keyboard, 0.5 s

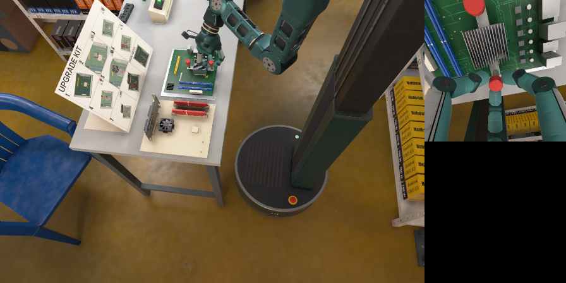R -82 902 758, 0 100 1, 78 -1 63, 20, tips 0 -19 152, 16 9 152, -14 8 152. Base. Camera 968, -8 91 41, 100 9 0

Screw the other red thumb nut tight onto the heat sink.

> w1 e21 x20 thumb 0 8 -3 index -11 -5 -5 middle 10 -6 -6
